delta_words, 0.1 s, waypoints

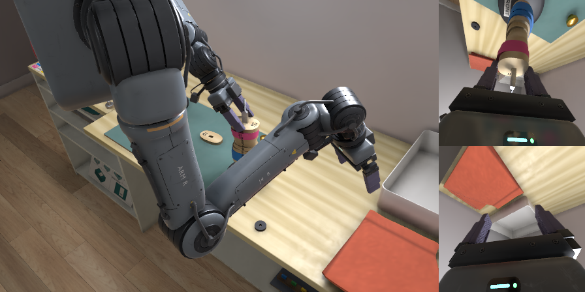R 268 661 648, 32 94 13, -37 0 93, 94. L 19 708 923, 52 82 -24, 42 0 91, 56. Base. Camera 948, -5 65 75, 100 7 0

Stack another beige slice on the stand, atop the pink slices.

R down 1 L down 1 tipaway 0 open 9 B500499500
